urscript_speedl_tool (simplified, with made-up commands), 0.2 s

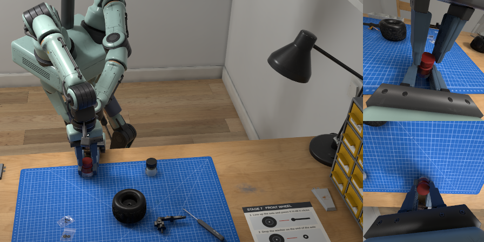R -232 983 1165, 0 100 0, -93 0 -37, 32. L -232 1027 1168, 5 34 -94, -100 0 -5, 33. Camera 1798, 3 58 81, 100 -5 0

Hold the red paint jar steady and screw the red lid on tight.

right: speedl(in_tool([0.001, 0.001, 0.016, 0.00, 0.00, 0.30]), a=5)
right: rq_move(189)
left: speedl(in_tool([0.000, 0.000, 0.000, 0.00, 0.00, 0.00]), a=5)
left: rq_move(186)
